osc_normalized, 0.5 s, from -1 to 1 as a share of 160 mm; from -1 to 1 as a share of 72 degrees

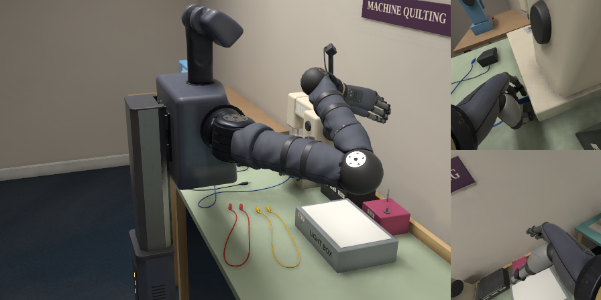R 474 -156 479, 52 63 -57, 77 -64 0, 96, tips 15 -12 123, 21 106 124, 4 106 125, -13 107 122, -28 104 102. L 528 364 31, 39 0 -92, 0 -100 0, 9, tips 16 -29 106, 18 -62 108, 6 -45 63, -10 -42 57, -22 -41 51. Base. Camera -319 -1366 894, 29 89 -36, 95 -31 -1

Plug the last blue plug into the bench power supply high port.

[0.000, 0.000, 0.000, 0.000, 0.000, 0.000, -1.00, 0.000, 0.000, 0.000, 0.000, 0.000, 0.000, 0.000, 0.000, 0.000, 0.000, 0.000, 0.000, 0.000, 0.000, 0.000, -0.082, 0.067, 0.245, 0.003, -0.025, -0.025, 0.77, 0.004, -0.019, 0.004, 0.000, 0.011, 0.007, 0.000, 0.006, 0.035, 0.001, 0.003, 0.028, 0.001, 0.003, 0.022, 0.000, 0.000, 0.000]
